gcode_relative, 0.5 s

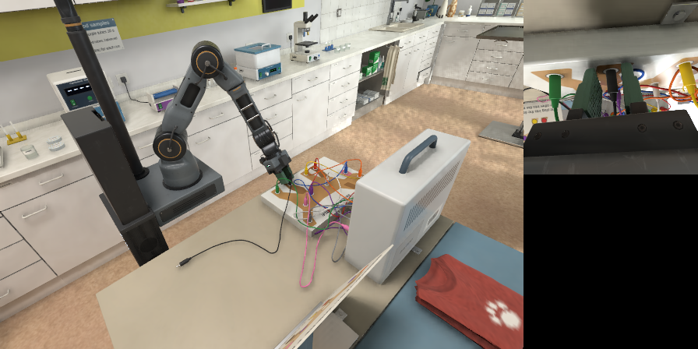R 371 -269 57, 10 -53 -84, 99 17 1, 26. Base. Camera -221 -885 699, 49 65 -58, 75 -65 -8

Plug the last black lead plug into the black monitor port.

G91 G1 X-1.1 Y3.6 Z19.2
